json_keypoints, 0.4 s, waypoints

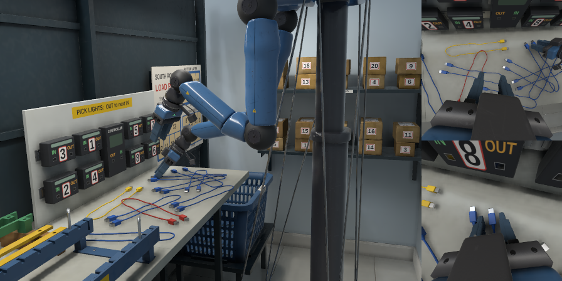R 608 -160 22, 58 29 -77, 45 -89 0, 34. L 452 134 244, 48 -13 -87, -27 -96 0, 34. Base. Camera -189 1410 495, 33 -93 -19, -94 -33 -3
{"right": {"points": [539.4, -194.3, 113.8, 596.4, -135.9, 21.8, 620.4, -183.9, 21.9]}, "left": {"points": [394.5, 149.3, 348.1, 445.1, 107.3, 244.1, 459.6, 159.8, 244.1]}, "base": [0.0, 0.0, 0.000]}

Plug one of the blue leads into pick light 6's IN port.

{"right": {"points": [540.1, -194.1, 113.7, 604.6, -150.7, 21.8, 613.6, -168.6, 21.8]}, "left": {"points": [394.9, 149.5, 347.7, 445.4, 107.4, 243.6, 459.8, 159.9, 243.7]}, "base": [-0.2, 0.2, 0.000]}
